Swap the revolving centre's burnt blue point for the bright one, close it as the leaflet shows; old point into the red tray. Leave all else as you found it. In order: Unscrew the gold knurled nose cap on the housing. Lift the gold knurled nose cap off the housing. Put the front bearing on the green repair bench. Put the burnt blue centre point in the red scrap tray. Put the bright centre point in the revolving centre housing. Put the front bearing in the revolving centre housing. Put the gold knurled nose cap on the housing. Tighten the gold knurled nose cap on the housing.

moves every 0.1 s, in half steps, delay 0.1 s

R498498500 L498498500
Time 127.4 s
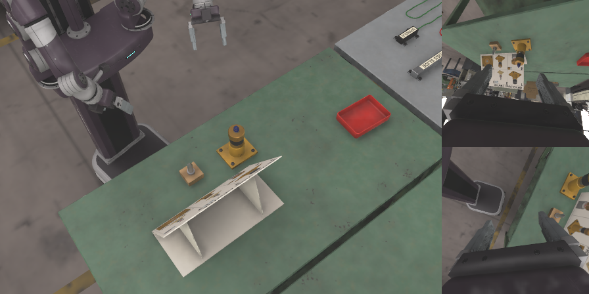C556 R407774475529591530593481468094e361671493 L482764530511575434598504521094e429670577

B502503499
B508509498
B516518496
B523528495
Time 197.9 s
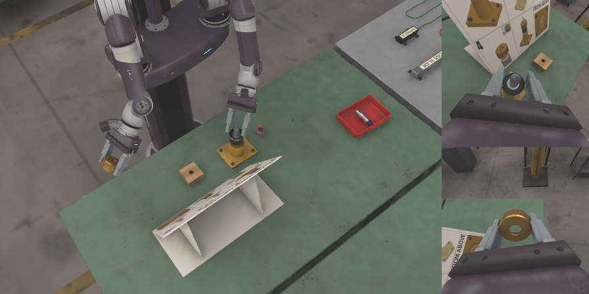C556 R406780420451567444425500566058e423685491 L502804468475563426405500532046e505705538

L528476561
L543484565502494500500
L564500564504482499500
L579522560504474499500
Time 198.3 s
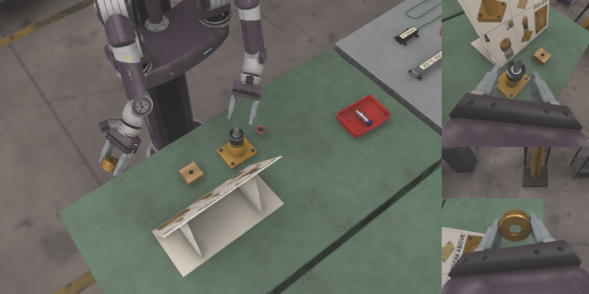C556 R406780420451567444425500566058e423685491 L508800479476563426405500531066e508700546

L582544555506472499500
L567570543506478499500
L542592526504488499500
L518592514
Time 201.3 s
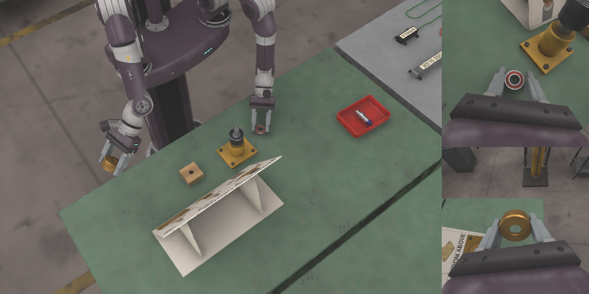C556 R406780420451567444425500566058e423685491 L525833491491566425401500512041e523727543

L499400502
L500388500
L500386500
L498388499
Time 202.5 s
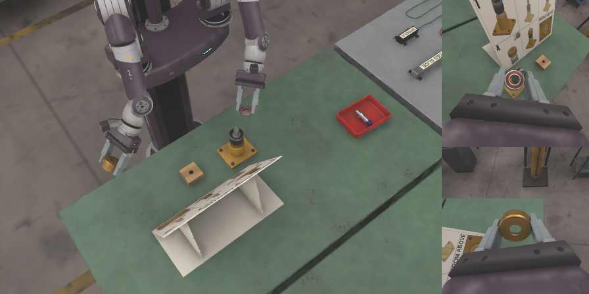C556 R406780420451567444425500566058e424685491 L509786475480566427403500526041e503689550

L474522478498508500500
L490516494
hold
hold
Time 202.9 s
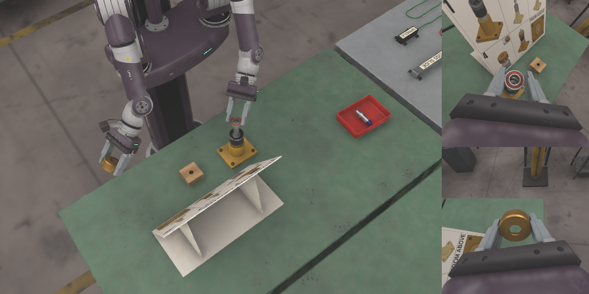C556 R406780420451567444425500566058e423685491 L503790468476565428405500532041e502693544

hold
L499512502
L499526502
L499534504
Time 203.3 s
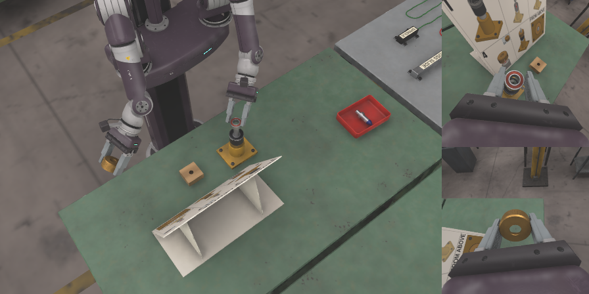C556 R406780420451567444425500566058e423685491 L502792468476565428405500532041e502694544

L501534504
L501534504
L501534504
L499530504
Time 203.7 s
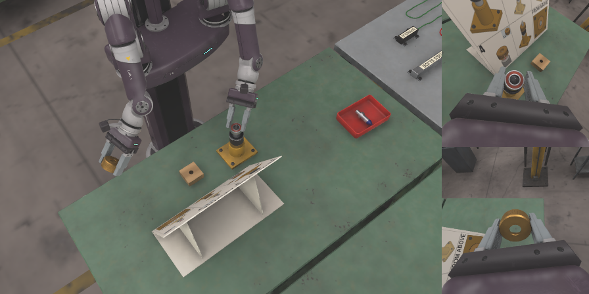C556 R406780420451567444425500566058e423685491 L503799468476565428405500532041e504700541

L499526504
L499520504
L500516502
hold
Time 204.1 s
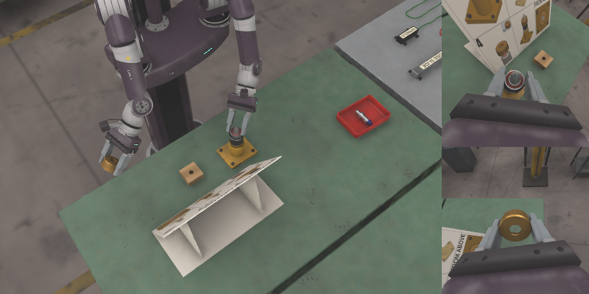C556 R406780420451567444425500566058e423685491 L502805468476565428405500532041e505704538

hold
hold
L500498502
hold
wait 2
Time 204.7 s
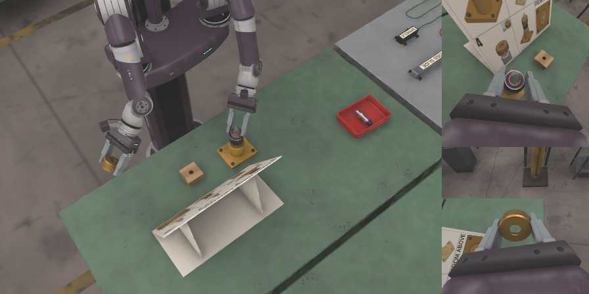C556 R406780420451567444425500566058e423685491 L502805468476565428405500532041e505705538

L500498502500500500515
hold
R501496504
R515498511504494501500 L504490517
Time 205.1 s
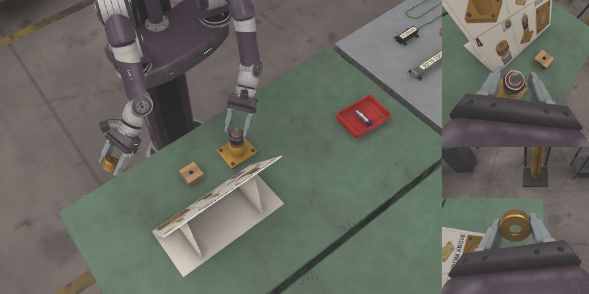C556 R406780420451567444425500566058e423685491 L503805468476565428405500532056e505705538

R534500518508486500500 L509478535
R553500528515478500500 L519464549
R567502537518472499500 L529458557500498500500
R576504538521468501500 L554460557500490500500
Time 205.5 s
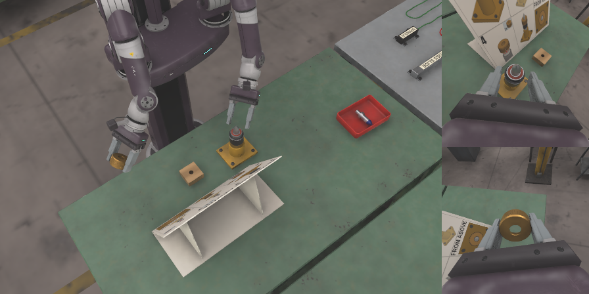C556 R414780424457571444418495557058e425683493 L505800475476565428405500532056e506701542

R578506538521466501500 L577466553500480500500
R578506538521466501500 L595472548500472500500
R578506538520468499500 L600476545500470500500
R576504538520468499500 L602476544500470500500
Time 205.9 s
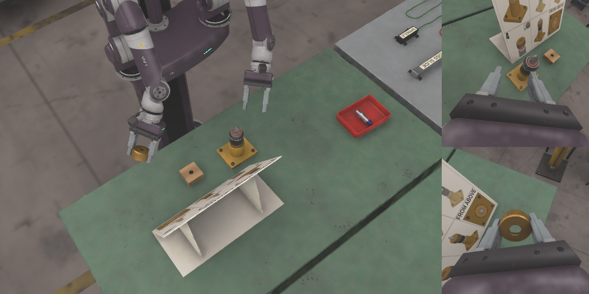C556 R430782431469578446407487535058e428680497 L522793485487565425402500517056e509694552

R574506539521468501500 L604476546500468500500
R574504539521468501500 L604476546500468500500
R576506538523468500500 L602476544500470500500
R576506538522466498500 L586480538500474500500
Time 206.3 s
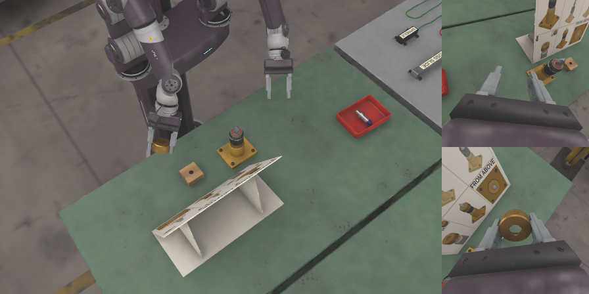C556 R446783439480586452402483511058e432677498 L543789494503565424400499496056e514691559

R574506539520466499500 L563486529500480500500
R574504541520468499500 L537490517
R574504541521468501500
R574504541523468500500 L500498502500498498500
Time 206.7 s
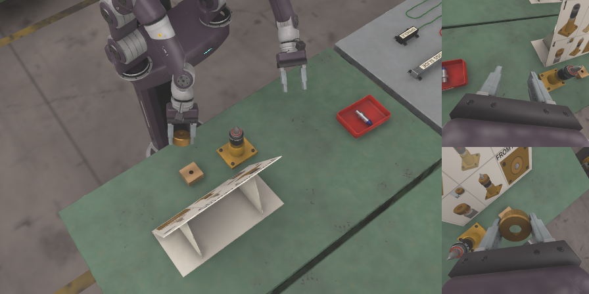C556 R462784447489592462403483486058e437676498 L555786499511564424401499485056e517690563

R574504539522466498500
R574504541522466498500
R572504541520468499500
R574504541521468501500
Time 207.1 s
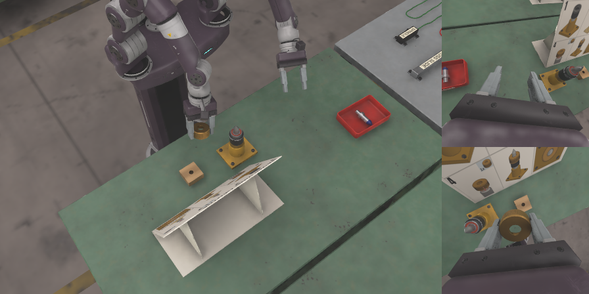C556 R477785455496597475409486461058e443676498 L555786499512564424401500484056e517690563

R574504541521468501500
R572504539522468498500
R572504539522468498500
R568506539520468499500
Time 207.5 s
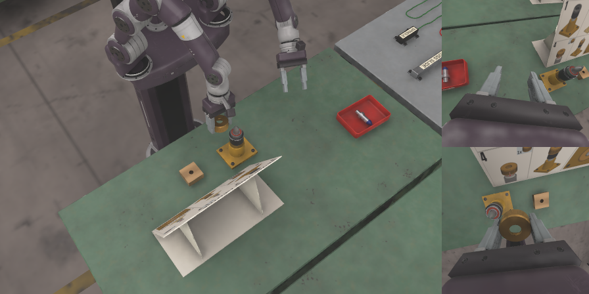C556 R493787464499599489420492440058e451680497 L555786499512564424401500484056e517690563

R561510536520468499500
R542520526514478498500
R522532515
R508526506
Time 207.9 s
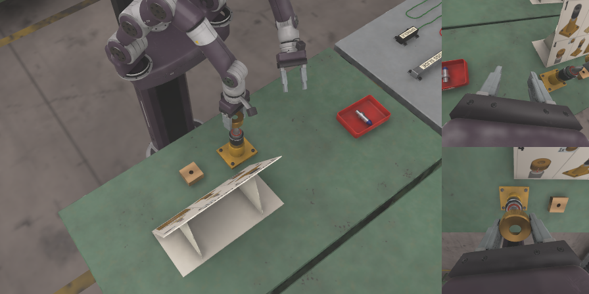C556 R504790470500600500433500426058e459685495 L555786499512564424401500484056e517690563

hold
hold
hold
hold
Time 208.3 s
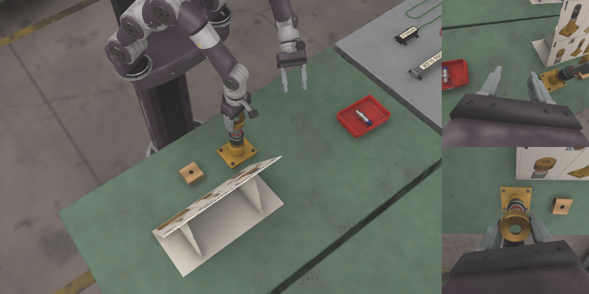C556 R505793470500600500433500426058e461687495 L555786499512564424401500484056e517690563

hold
hold
R496498499
L496498499
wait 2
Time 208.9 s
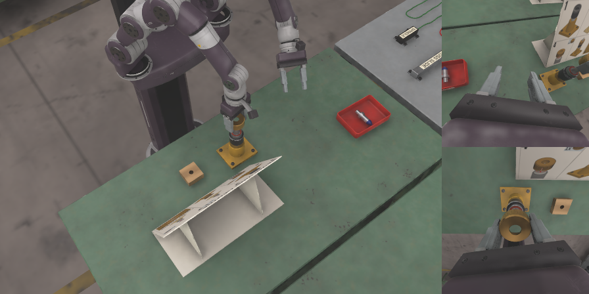C556 R504793470500600500433500426058e461687494 L554786499512564424401500484056e517690563

hold
R498510499
R498526499
R498534499
R498536500
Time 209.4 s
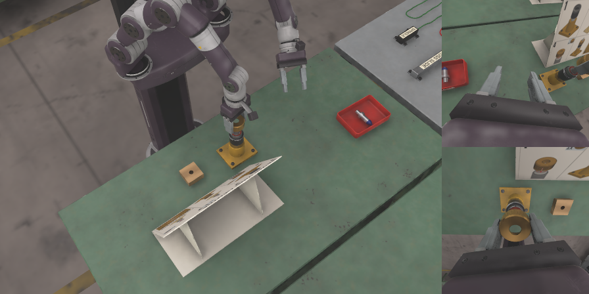C556 R504796470500600500433500426058e462688494 L554786499512564424401500484056e517690563

R498536500500500500500
R498536500
R498530500
R496524501
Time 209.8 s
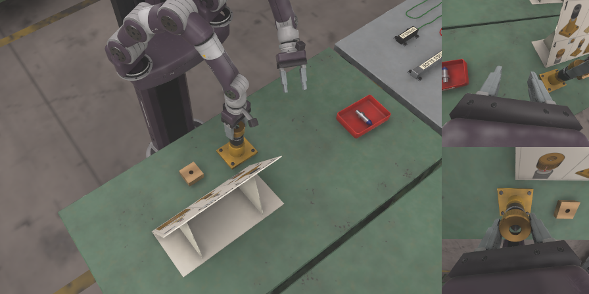C556 R504804469500600500433500426058e466693491 L554786499512564424401500484056e517690563

R496518501
R498512500
R499506502
R498502500
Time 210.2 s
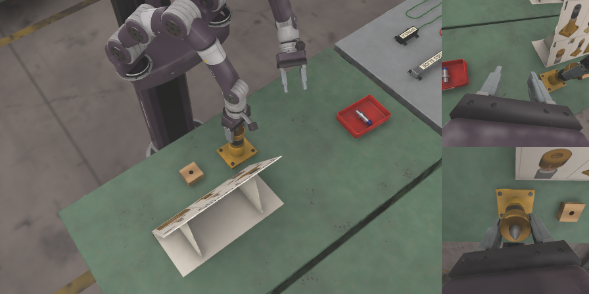C556 R504809470500600500433500426058e468696490 L554786499512564424401500484056e517690563

hold
hold
R498502500500546500500
R498502500500594500500
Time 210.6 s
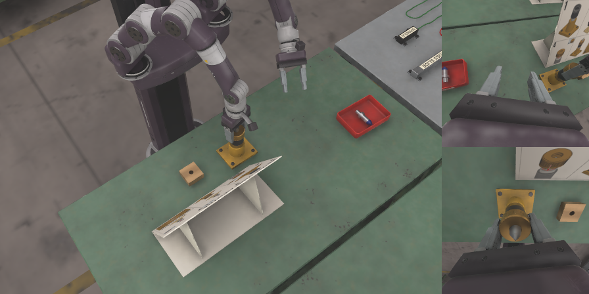C556 R504809470500600500431500428058e468696490 L554786499512564424401500484056e517690563

R498502500500614500500
R498502500500616500500
R498502500500616500500
R498502500499618502500
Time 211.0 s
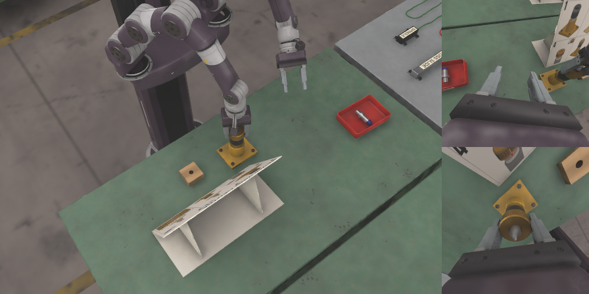C556 R504809470500600501400500500058e467696490 L554786499512564424401500484056e517690563

R498502500499616502500
R498502500499616502500
R498502500500614502500 L498498500
R498502500500616502500
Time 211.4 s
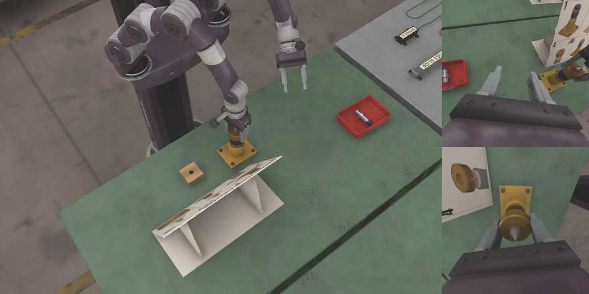C556 R504809470500600500433500574058e467696490 L554786499512564424401500484056e517690563

R498502500500618502500
R498502500500618502500
R498502500500614502500
R498502500500616502500
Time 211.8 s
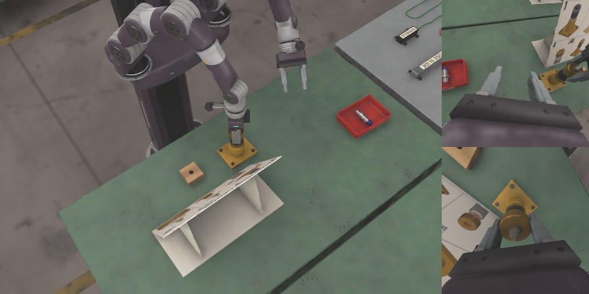C556 R504809470501600500510500599058e467696490 L554786499512564424401500484056e517690563

R498502500500616502500
R498502500500616502500
R498502500500616502500
R498502500500616502500
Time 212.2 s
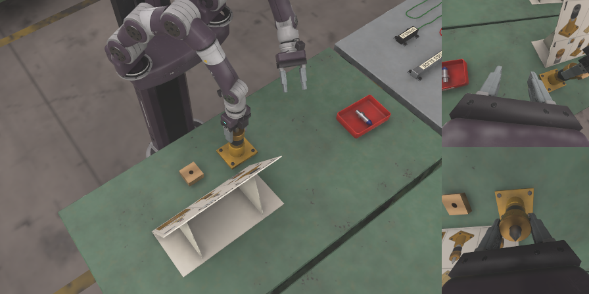C556 R504809470501600500580499560058e467696490 L554786499512564424401500484056e517690563

R498502500500618502500
R498502500500618502500
R498502500500616502500
R498502500500616502500
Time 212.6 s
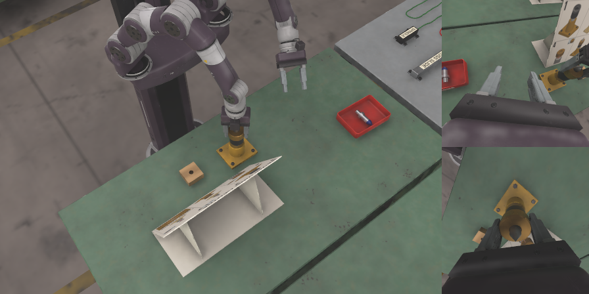C556 R504809470501600500598499480058e467696490 L554786499512564424401500484056e517690563

R498502500500616502500
R498502500500618502500
R498502500500616502500
R498502500500616502500
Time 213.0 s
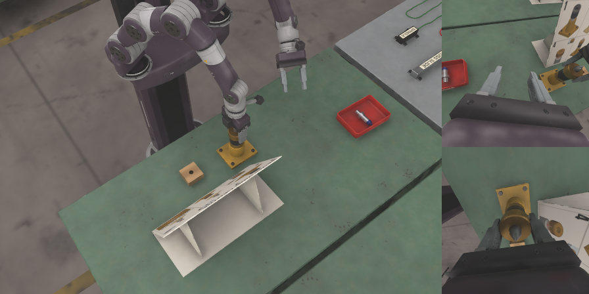C556 R504809470500600500551500414058e467696490 L554786499512564424401500484056e517690563

R498502500500616502500
R498502500500608502500
R498502500500570500500
hold
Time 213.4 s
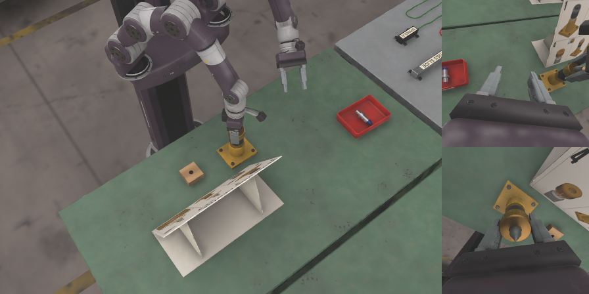C556 R504809470500600500477500403058e467697491 L554786499512564424401500484056e517690563

hold
hold
R498498500
hold
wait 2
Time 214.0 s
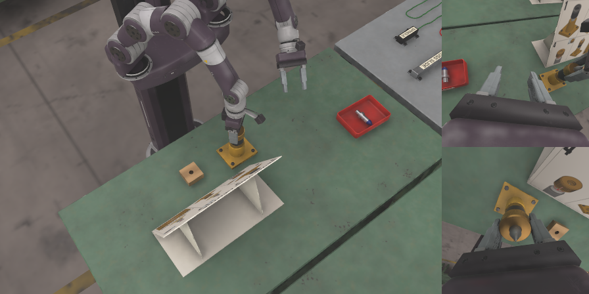C556 R504809470500600500472500404058e467696491 L554786498512564424401500484056e517690563

hold
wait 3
R498498500500500500510
R498498500500500500508
hold
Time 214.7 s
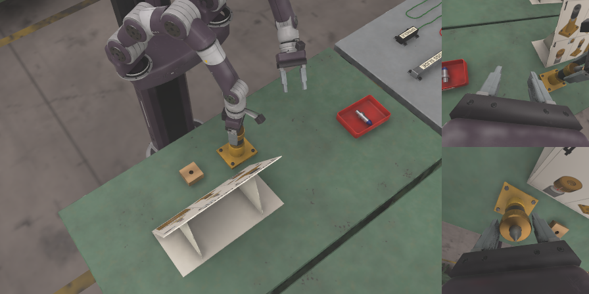C556 R504809470500600500472500404068e467696491 L554786499512564424401500484056e517690563

hold
R496500501500490500500
R496502501502450500500
R498502500502410500500
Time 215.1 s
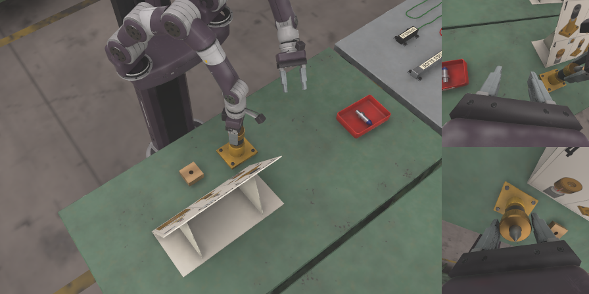C556 R504809470500600500478500402066e467696491 L554786499512564424401500484056e517690563

R498502500500390500500
R498500500500384500500
R498498500500384500500
R498498500502386500500
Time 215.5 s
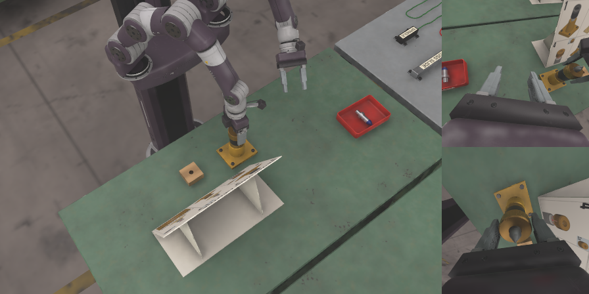C556 R504810470500600500554500416066e467697490 L554786499512564424401500484056e517690563

R498498500502386500500
R498498500502384500500
R498498500501384498500
R498498500500386498500
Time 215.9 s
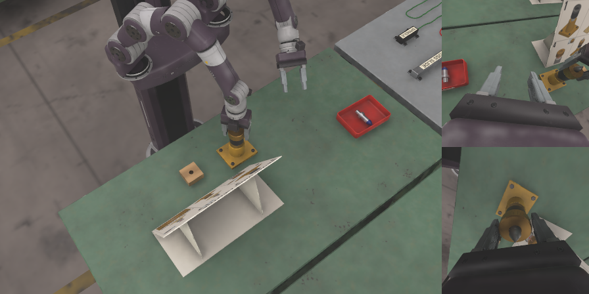C556 R504809470500600501599501483066e467697490 L554786499512564424401500484056e517690563

R498498500500386500500
R498498500500384500500
R498498500502386500500
R498498500502386500500
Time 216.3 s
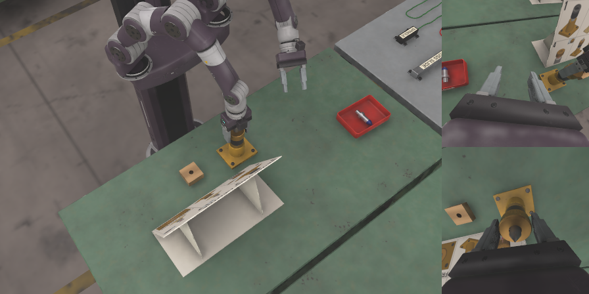C556 R504809470500600500579500562066e467697490 L554786499512564424401500484056e517690563

R498500500500386500500
R496500501500386500500
R498498500500384500500
R498498500500384498500
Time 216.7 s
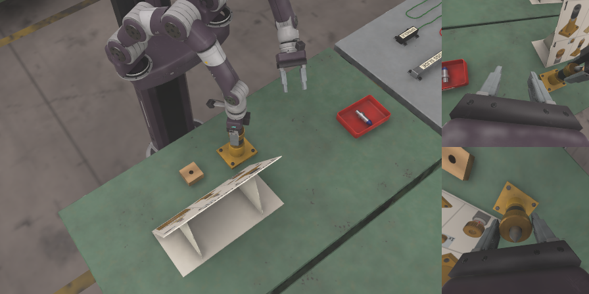C556 R504810470499600501508499600066e467697490 L554786499512564424401500484056e517690563

R499498502501384498500
R498498500502386500500
R498498500500386500500
R498498500500386500500
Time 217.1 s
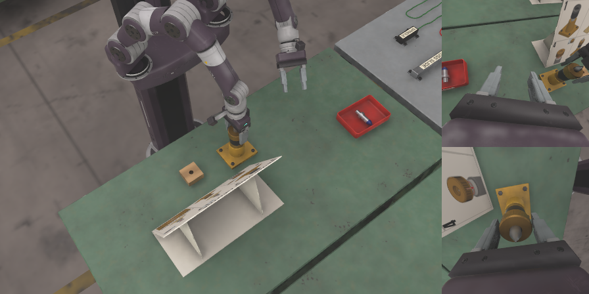C556 R504809470500600501432499573066e467697490 L554786499512564424401500484056e517690563

R498498500500384498500
R496498501500384498500
R496498501500386500500
R498500500500386500500
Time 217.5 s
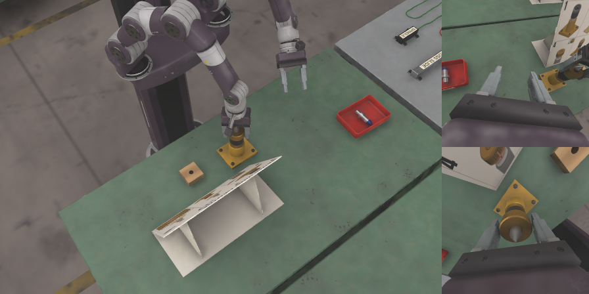C556 R504809470500600500400500498066e467697491 L554786499512564424401500484056e517690563

R498500500502386500500
R498498500502396500500
R498498500500434498500
hold
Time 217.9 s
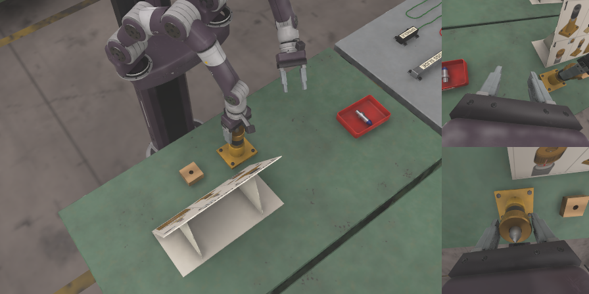C556 R504809469499600501429500429066e467697490 L554786498512564424401500484056e517690563

R498498500500498500500
R498498500500502500460
R498498500500500500460
R498498500500500500460
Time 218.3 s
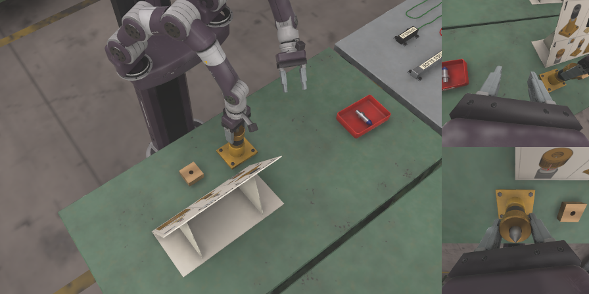C556 R504809470500600500432500427058e467697491 L554786499512564424401500484056e517690563

R498498500500500500490
R498498500500512500490
R498498500500552500490
R498500500500592500500
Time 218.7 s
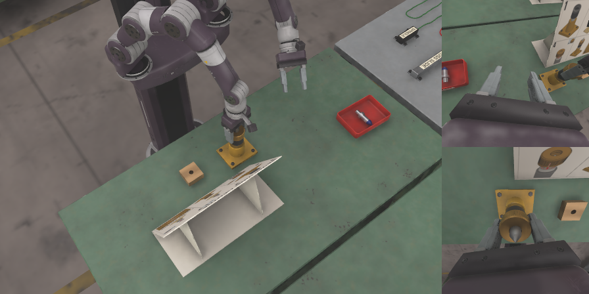C556 R504809470500600500427500431058e467697491 L554786499512564424401500484056e517690563

R498500500500610500500
R498500500500614500500
R498500500498614500500
R498500500498616500500
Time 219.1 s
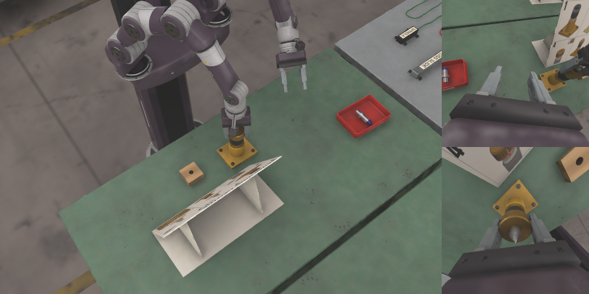C556 R504809470500600501400500504058e467697490 L554786499512564424401500484056e517690563

R498500500498614500500
R498500500500614502500
R498500500500614502500
R498500500500614502500
